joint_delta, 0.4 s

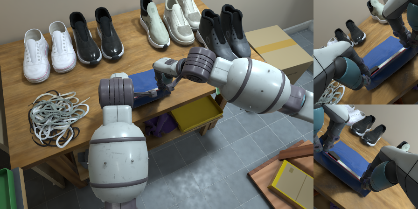R joints 55 25 -50 94 18 -68 40, 776 -40 839, 8 1 -100, 98 17 8, 0, tips 19 48 155, 30 61 154, 5 63 155. L joints 40 13 -19 96 12 -72 10, 777 121 840, 8 -1 -100, -98 18 -8, 0, tips 21 -48 153, 30 -65 156, 6 -60 154. Torso joints 521. Base. Camera 310 220 1495, 50 -25 -83, -43 -90 1

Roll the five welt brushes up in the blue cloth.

R502501502505503493499500t504521493i499490496m501494497 L502500500506501493501500t502484494i499514495m500504498
